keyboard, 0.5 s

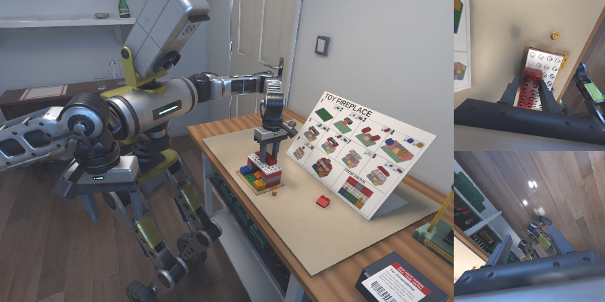R -218 365 357, 0 100 0, -100 0 -9, 73. L 155 490 757, 0 100 0, -89 0 -45, 41. Base. Camera 588, 0 52 85, 100 -1 0

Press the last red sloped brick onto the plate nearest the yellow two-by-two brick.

L> d23 r42 s20 e10
